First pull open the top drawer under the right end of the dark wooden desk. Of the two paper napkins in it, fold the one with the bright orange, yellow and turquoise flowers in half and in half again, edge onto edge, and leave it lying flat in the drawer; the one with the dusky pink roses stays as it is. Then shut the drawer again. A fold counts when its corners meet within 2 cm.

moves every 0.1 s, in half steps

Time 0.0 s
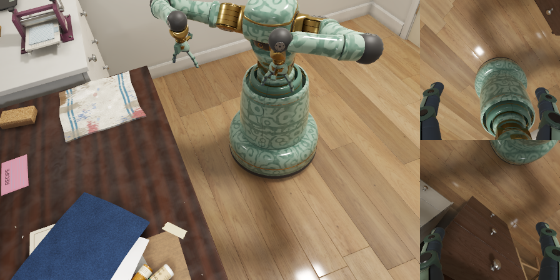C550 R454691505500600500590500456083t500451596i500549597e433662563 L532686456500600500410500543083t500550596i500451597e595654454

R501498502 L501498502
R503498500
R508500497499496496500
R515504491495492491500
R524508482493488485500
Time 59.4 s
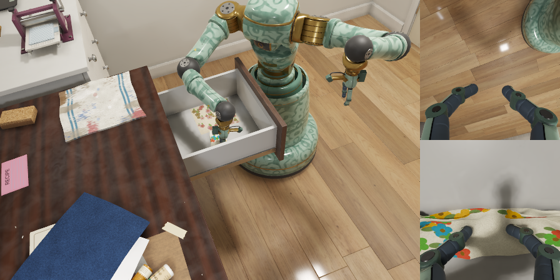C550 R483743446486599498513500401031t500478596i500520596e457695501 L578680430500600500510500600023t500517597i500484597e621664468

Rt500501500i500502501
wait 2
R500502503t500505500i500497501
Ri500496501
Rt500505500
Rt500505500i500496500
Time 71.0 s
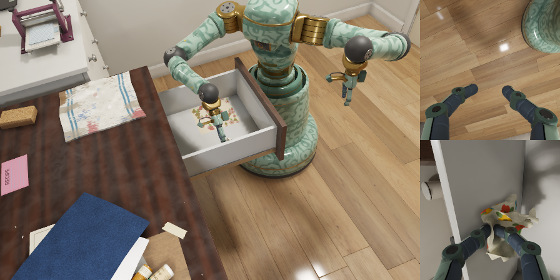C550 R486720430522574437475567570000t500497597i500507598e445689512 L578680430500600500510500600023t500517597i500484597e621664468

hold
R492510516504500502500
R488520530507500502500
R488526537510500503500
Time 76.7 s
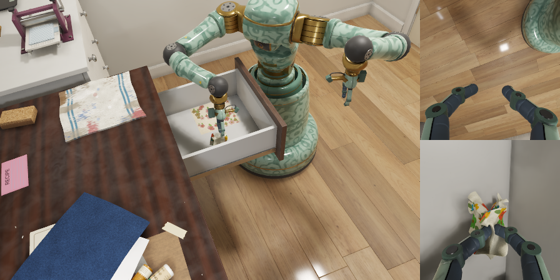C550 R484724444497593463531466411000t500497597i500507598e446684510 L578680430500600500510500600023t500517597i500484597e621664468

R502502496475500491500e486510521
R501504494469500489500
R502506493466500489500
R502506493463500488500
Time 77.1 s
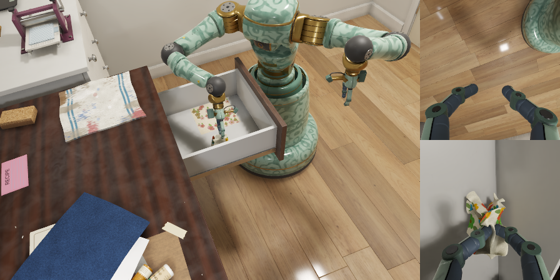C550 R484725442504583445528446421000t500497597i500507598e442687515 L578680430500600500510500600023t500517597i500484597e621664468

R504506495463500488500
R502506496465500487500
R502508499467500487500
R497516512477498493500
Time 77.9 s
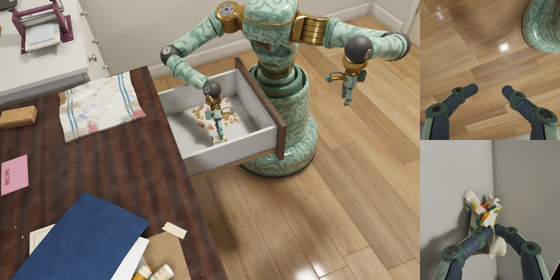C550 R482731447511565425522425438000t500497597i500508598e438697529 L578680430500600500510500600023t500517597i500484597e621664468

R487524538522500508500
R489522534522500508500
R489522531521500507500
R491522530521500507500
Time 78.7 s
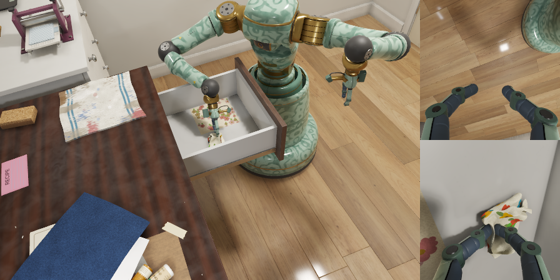C550 R478740458505582443528444422000t500497597i500507598e436695531 L578680430500600500510500600023t500517597i500484597e621664468

hold
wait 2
Rt500507495i500487493
Rt500495499i500500498
Rt500487499i500509499
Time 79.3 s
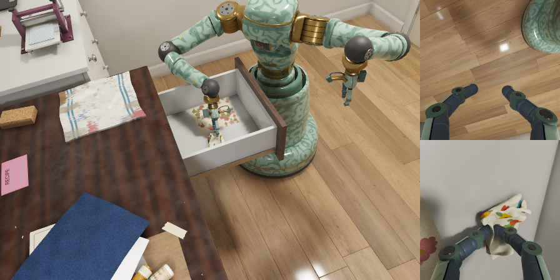C550 R478740458505582443528444422001t500495596i500507596e437695531 L578680430500600500510500600023t500517597i500484597e621664468

Rt500486500i500511500
hold
Rt500496500
hold
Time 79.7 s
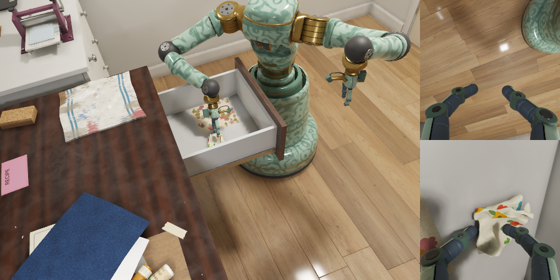C550 R478740458505582443528444422024t500482596i500517597e437695531 L578680430500600500510500600023t500517597i500484597e621664468

R499498506e499492496
R495496516503500500500
R491490527507500502500
R491480530516500505500
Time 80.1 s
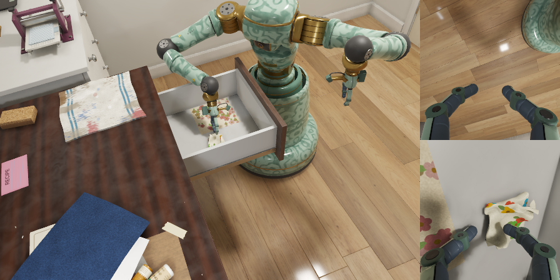C550 R477739462504584447529448420024t500482596i500518597e435693532 L578680430500600500510500600023t500517597i500484597e621664468

R492470526522500508500
R497462510527500509500
R504458495530500509500
R512462480531500511500
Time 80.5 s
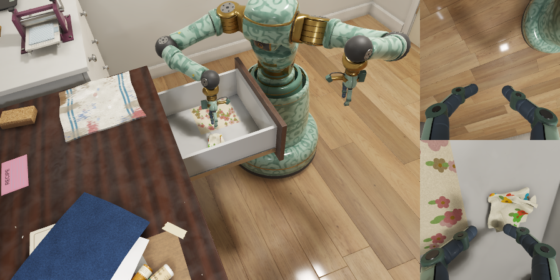C550 R477731463497594465531467411024t500482596i500518597e436687527 L578680430500600500510500600023t500517597i500484597e621664468

R518468471531500511500
R523472464531500511500
R525476463530502512500
R523480464526502510500
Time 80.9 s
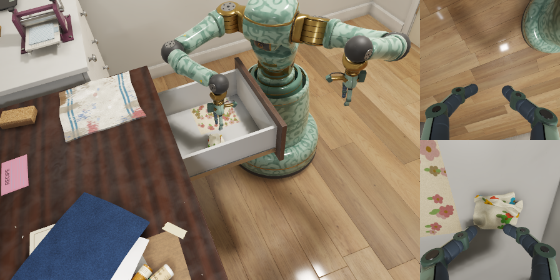C550 R481727457490598485533489406024t500482596i500518597e444682511 L578680430500600500510500600023t500517597i500484597e621664468

R519484470523500507500
R511490484
R505494496504500502500
hold
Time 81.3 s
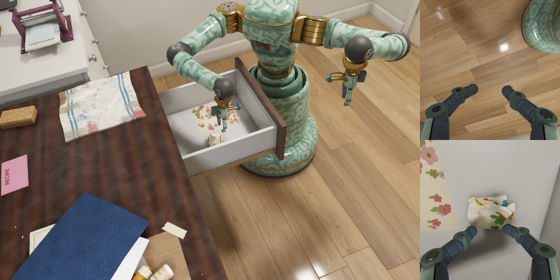C550 R484724453486599496533500406024t500482596i500518597e450680504 L578680430500600500510500600023t500517597i500484597e621664468

hold
R496502501499512498500t500499500
R494504499498526497500t500498500i500502500
R496506498498538497500
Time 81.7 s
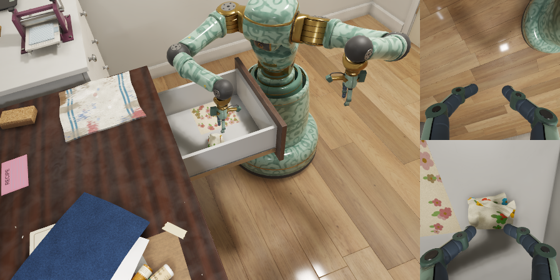C550 R483725452487599496524500403025t500481596i500518597e450681504 L578680430500600500510500600023t500517597i500484597e621664468

R495508496498548497500t500497500i500503500
R494510495496558495500e505506496
R494512495496566495500t500497500i500503500
R492512496496568495500
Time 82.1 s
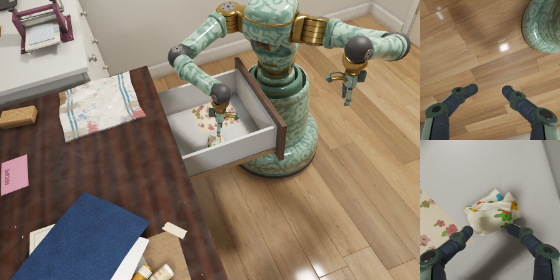C550 R482728451489599500477497403032t500478596i500521597e451682503 L578680430500600500510500600023t500517597i500484597e621664468

R492512496496568495500t500497500i500503500
R492512496495568496500
R494512495495568496500t500497500i500504500
R491512495496568495500i500503500
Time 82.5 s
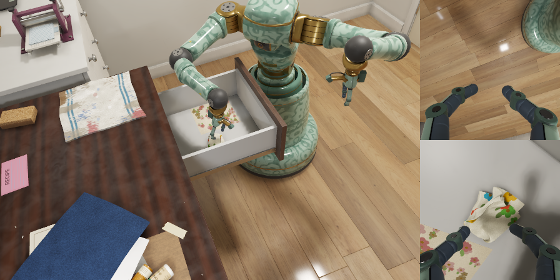C550 R481731450493600501432496426038t500475596i500524597e451686504 L578680430500600500510500600023t500517597i500484597e621664468

R491512495496568495500t500497500i500504500e501508502
R492512496496568495500
R494510495496568495500t500497500i500503500
R494510495496562495500
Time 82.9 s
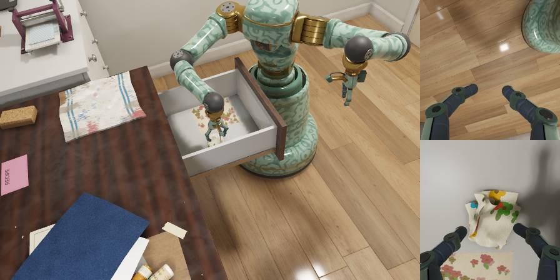C550 R479733448497600502405498468045t500472596i500528597e452688504 L578680430500600500510500600023t500517597i500484597e621664468

R493510498495554496500t500498500i500502500
R494506499496544498500
R496504498498532497500
R499502498499518498500
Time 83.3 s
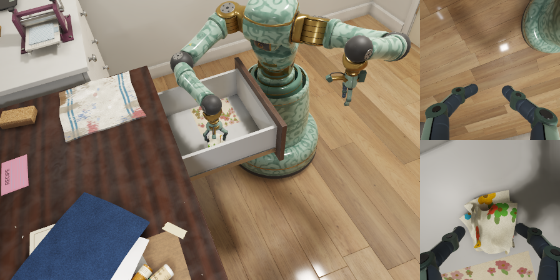C550 R478735447500600500400500497047t500471596i500529597e451690505 L578680430500600500510500600023t500517597i500484597e621664468

hold
R500498503
hold
R500498503500498500500t500501500i500499500
R498498504500486500500t500506500i500492499
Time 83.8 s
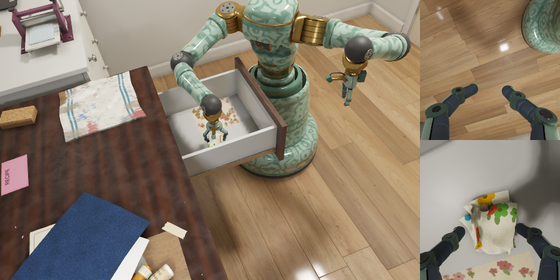C550 R478735447499600500400499497047t500471596i500529597e452690505 L578680430500600500510500600023t500517597i500484597e621664468

R494498505500472500500t500503500i500497500
R491496507503456500500t500505500i500493500
R491494507504444502500t500499500i500502500e499488498
R489494509504434502500i500502500e497486500
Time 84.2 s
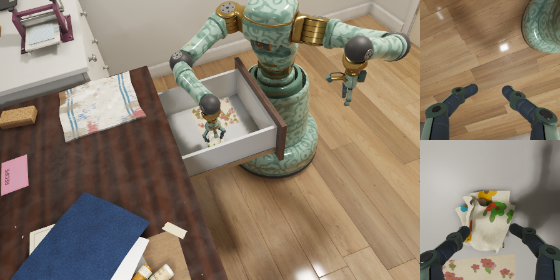C550 R476735448498600501405499468037t500475596i500523597e451689505 L578680430500600500510500600023t500517597i500484597e621664468

R487496510503428500500e496490501
R487496510503426500500
R487494510504426502500
R487496510504424502500
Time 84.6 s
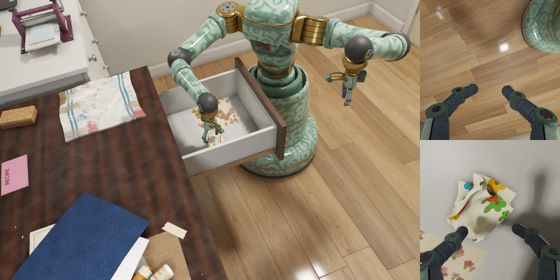C550 R474734450496600503435500424041t500474596i500526597e449687506 L578680430500600500510500600023t500517597i500484597e621664468

R487496510504426502500
R489496509504430502500
R489498509504438502500
R491508507503452500500
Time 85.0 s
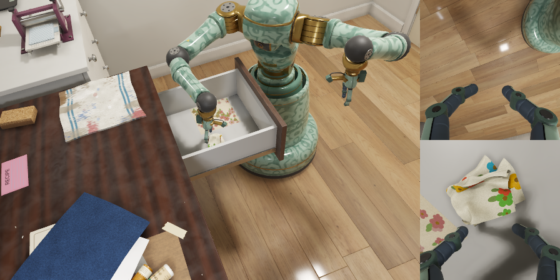C550 R471734451493600503481502402041t500474596i500526597e448686507 L578680430500600500510500600023t500517597i500484597e621664468

R494518505502466499500
R498526504500482500500e503506498
R500530503
R500532503500498500500
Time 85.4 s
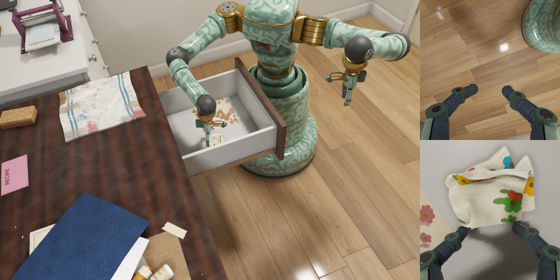C550 R471739451493600503497502400041t500474596i500526597e448687508 L578680430500600500510500600023t500517597i500484597e621664468

R500530503
R500516503
hold
R500502503
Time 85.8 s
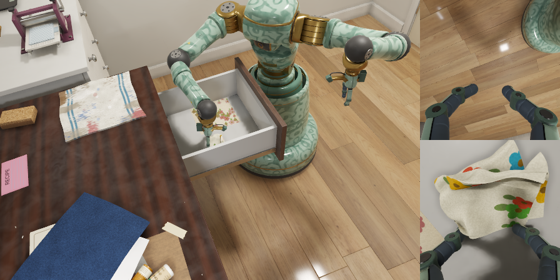C550 R471743452493600503497502400041t500474596i500526596e448689508 L578680430500600500510500600023t500517597i500484597e621664468

hold
Rt500498500i500503501
R500502500
R499502498t500496500i500506501
R499502498i500508501
R500502497t500496500i500511501
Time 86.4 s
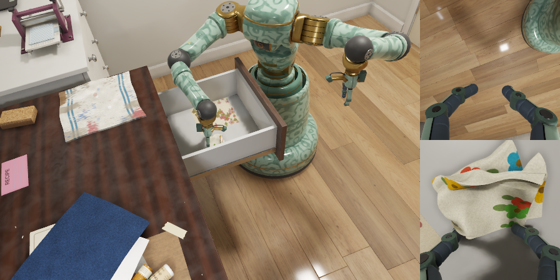C550 R470743451493600502497502400045t500470596i500526596e449690507 L578680430500600500510500600023t500517597i500484597e621664468

R500502497i500512501
R500502497500502500500t500497500i500514500
R498502497t500497500i500514500
R499502498500500500500i500513499
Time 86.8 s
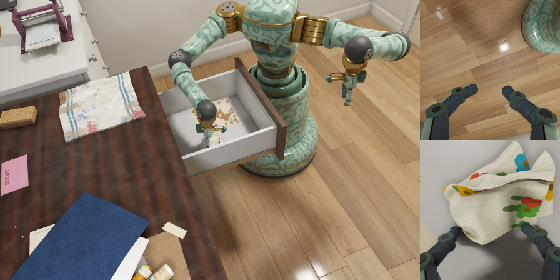C550 R470743450493600502497502400059t500466596i500536597e449690507 L578680430500600500510500600023t500517597i500484597e621664468

R500502500
hold
Ri500501500
Ri500498501
Ri500496501
Ri500495501
Ri500493501
Ri500492501
Ri500491501
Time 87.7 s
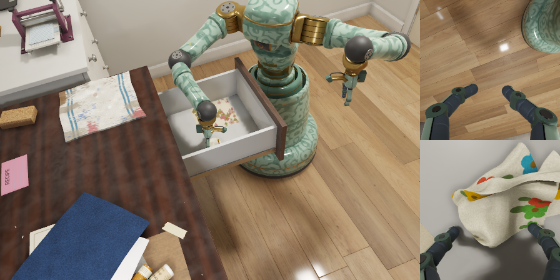C550 R470743449493600502497502400064t500465596i500540596e450690506 L578680430500600500510500600023t500517597i500484597e621664468

Ri500491501
Ri500491501
R500498503i500491501
R500484503
R504468502500498500500i500493501
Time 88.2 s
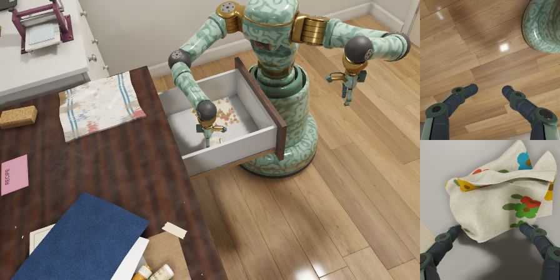C550 R470742449493600502497502400055t500465596i500532597e449689507 L578680430500600500510500600023t500517597i500484597e621664468

R515454503500494503500i500500501
R525450503498490504500i500504500
R529458505496486505500
R526468505498486504500
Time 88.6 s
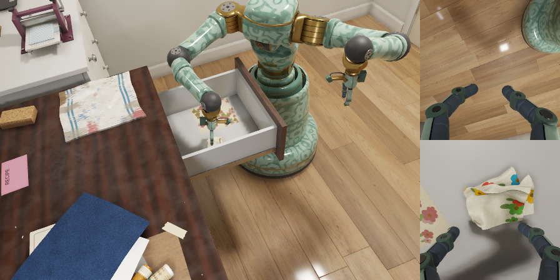C550 R475733450490599500504500400056t500465596i500533597e449685506 L578680430500600500510500600023t500517597i500484597e621664468

R515482503498492501500
hold
hold
R498500501500498500500t500502500i500499500
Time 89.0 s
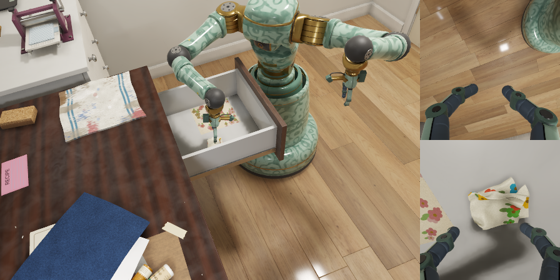C550 R477731450489599499508500400057t500465596i500534597e450684505 L578680430500600500510500600023t500517597i500484597e621664468

R500500500499488498500
R499500498496474495500t500504500i500497500
R498500494495458494500t500505500i500494500
R497500492495446491500t500503500i500496500e495498504
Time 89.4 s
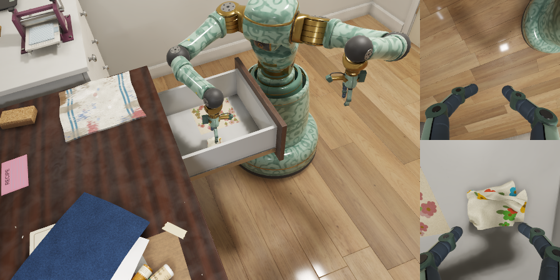C550 R477731449492600495526498403051t500469596i500531597e449684506 L578680430500600500510500600023t500517597i500484597e621664468

R497500490494440489500t500502500i500496500e495498504
R496500488494436489500t500501500i500495500
R497502490494432489500t500502500
R495502491493432491500t500504500i500495500
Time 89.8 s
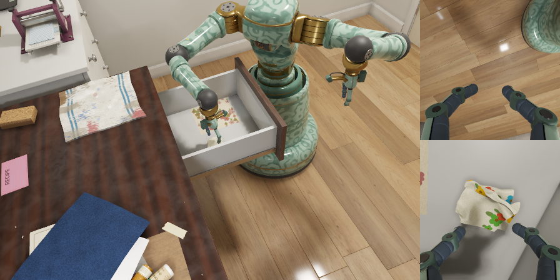C550 R476731446504600491566491426043t500471596i500526597e448685507 L578680430500600500510500600023t500517597i500484597e621664468

R497500490493432491500t500505500i500495500
R496500488494434489500t500505500i500495500
R496502488494434489500t500505500i500495500
R496502488494432489500t500505500i500494500
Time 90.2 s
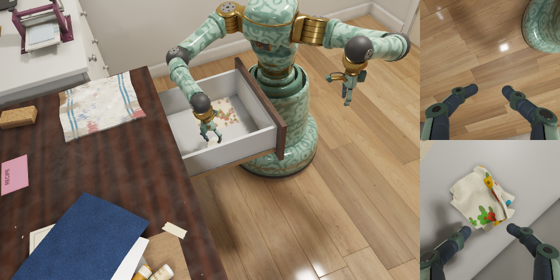C550 R476732443516598491592482466032t500477596i500520597e448687507 L578680430500600500510500600023t500517597i500484597e621664468

R497500490494432489500t500505500i500495500
R497500490493432488500t500505500i500494500e518502481
R497502490491432489500t500505500i500495500
R497502487493434491500t500505500i500494500
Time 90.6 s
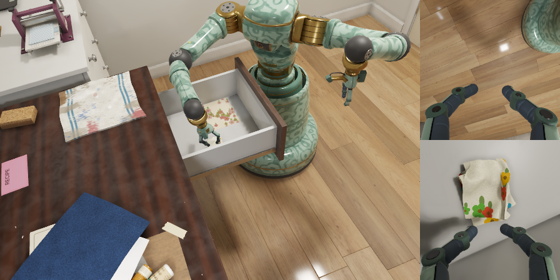C550 R475732440527596497595474515019t500484596i500514597e451687504 L578680430500600500510500600023t500517597i500484597e621664468

R497504490494438492500t500505500
R498508491494444492500t500505500i500496500
R498520494495458494500i500498499
R499530498496474495500t500504499i500492497
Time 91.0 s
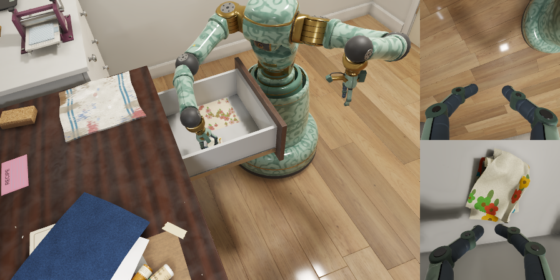C550 R475735438532595505580470551009t500489596i500509597e458689499 L578680430500600500510500600023t500517597i500484597e621664468

R500522500499488498500t500501500i500499500
R500508503500496500500t500504499i500494498
Rt500500501i500503501
hold
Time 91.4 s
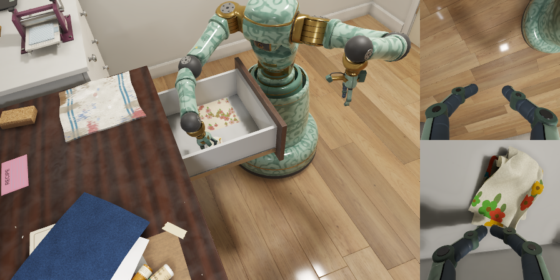C550 R475738438533594507577469556002t500492596i500505596e459690498 L578680430500600500510500600023t500517597i500484597e621664468

hold
R500506503
R500516503
R501520502
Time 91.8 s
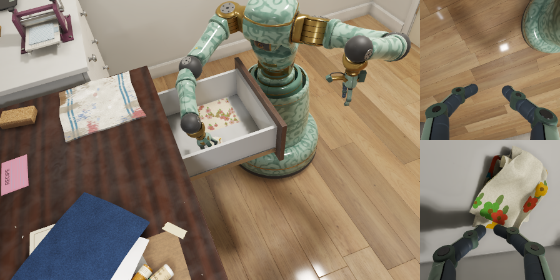C550 R475740438533594507577469556006t500491597i500508597e460691498 L578680430500600500510500600023t500517597i500484597e621664468

R502520503
R501512504
Rt500499500
hold
